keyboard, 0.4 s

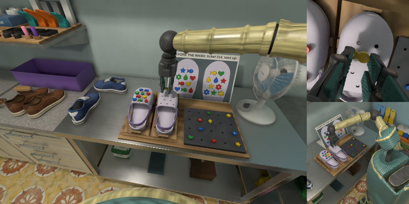R 69 423 576, 1 100 0, 97 -1 -26, 24. Base. Camera 614, 0 67 74, 100 0 0

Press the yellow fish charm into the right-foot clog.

> a4 f1 w4 q4 x6
